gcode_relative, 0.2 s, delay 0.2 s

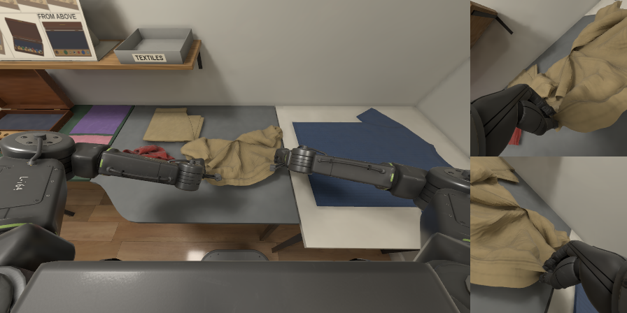R 483 -178 79, 2 0 -100, 100 5 2, 1, tips 13 33 105, 18 47 106, 6 45 107, -10 38 102, -23 40 92. L 435 130 80, 2 1 -100, -99 -15 -2, 0, tips 12 -30 105, 18 -43 106, 3 -43 107, -11 -38 102, -23 -40 92. Base. Head 0 54. Camera 126 0 635, 58 0 -81, 0 -100 0

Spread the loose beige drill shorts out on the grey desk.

T1 G91 G1 X3.4 Y1.6 Z21.5 A0.1 B-3.7 C-1.3 S0.0
T2 G91 G1 X13.9 Y4.9 Z21.3 A0.3 B-3.6 C-1.7 S0.0
